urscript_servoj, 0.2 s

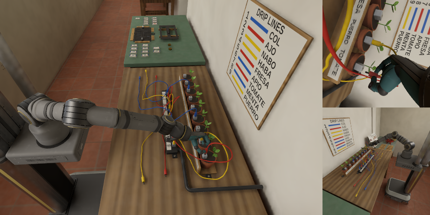R joints 34 66 44 73 39 -25 -139, 728 -122 949, 49 -67 -55, 81 58 2, 3, tips 14 26 90, 15 46 92, 5 38 52. Torso joints 593. Base. Camera 513 -527 1613, 4 71 -70, 100 -6 0
servoj([0.5907, 1.1437, 0.7606, 1.2771, 0.6723, -0.4421, -2.4317])
rq_move(244)
set_thumb([0.014, 0.026, 0.090])
set_index([0.015, 0.046, 0.092])
set_middle([0.005, 0.038, 0.052])
set_torso([0.593])
set_base([0.000, 0.000, 0.0000])

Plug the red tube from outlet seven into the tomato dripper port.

servoj([0.6383, 1.2077, 0.8345, 1.2826, 0.5029, -0.4679, -2.3149])
rq_move(255)
set_thumb([0.015, 0.032, 0.088])
set_index([0.017, 0.041, 0.089])
set_base([0.000, 0.000, 0.0001])
